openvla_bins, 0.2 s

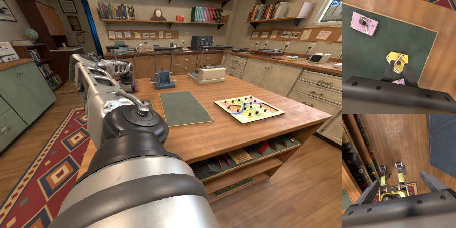R 300 146 -84, 0 82 57, 31 54 -78, 110. L -269 -74 713, -14 84 53, -32 -54 78, 24. Base. Head 72 35. Camera 403, 0 -82 -57

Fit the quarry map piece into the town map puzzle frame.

128 128 128 128 128 128 255 128 136 133 128 130 129 56 128 128 128 128 128
